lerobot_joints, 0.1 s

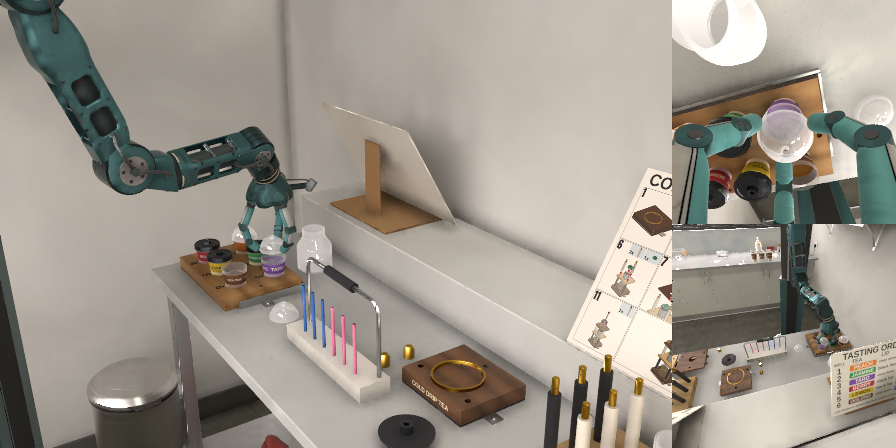R joints -28 14 80 27 -64 135, 443 241 102, 0 0 -100, -39 -92 0, 53, tips 0 -34 152, 30 18 152, -31 18 152. Torso joints 839. Base. Camera 368 -1299 736, 13 92 -36, 99 -15 -3
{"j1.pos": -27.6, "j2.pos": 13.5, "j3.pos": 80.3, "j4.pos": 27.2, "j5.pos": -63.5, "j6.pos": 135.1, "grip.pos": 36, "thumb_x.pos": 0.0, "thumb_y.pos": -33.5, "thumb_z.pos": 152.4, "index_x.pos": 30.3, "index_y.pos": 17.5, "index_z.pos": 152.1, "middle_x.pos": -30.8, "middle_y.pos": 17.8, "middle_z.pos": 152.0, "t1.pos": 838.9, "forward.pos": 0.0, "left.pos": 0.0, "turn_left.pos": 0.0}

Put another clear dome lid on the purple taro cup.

{"j1.pos": -27.6, "j2.pos": 13.6, "j3.pos": 79.7, "j4.pos": 27.3, "j5.pos": -63.0, "j6.pos": 134.8, "grip.pos": 26, "thumb_x.pos": 0.0, "thumb_y.pos": -29.1, "thumb_z.pos": 151.2, "index_x.pos": 25.1, "index_y.pos": 14.9, "index_z.pos": 150.8, "middle_x.pos": -24.7, "middle_y.pos": 16.7, "middle_z.pos": 150.9, "t1.pos": 838.9, "forward.pos": 0.0, "left.pos": 0.0, "turn_left.pos": 0.0}
